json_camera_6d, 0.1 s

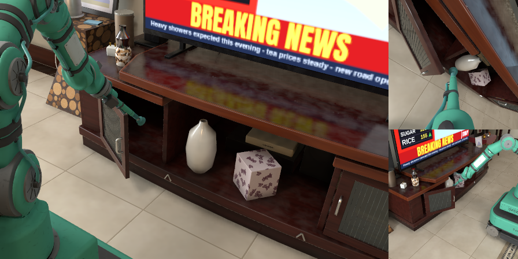R -182 -28 1350, 46 44 77, 81 -56 -17, 40. Camera 925, 6 -86 -51
{"arm": {"position": [-0.182, -0.028, 1.350], "rotation": [-0.352, -0.703, 0.618, 0.815, -0.555, -0.168], "gripper": 0.040}}

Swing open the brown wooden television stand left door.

{"arm": {"position": [-0.203, -0.036, 1.367], "rotation": [-0.354, -0.686, 0.636, 0.842, -0.529, -0.102], "gripper": 0.040}}
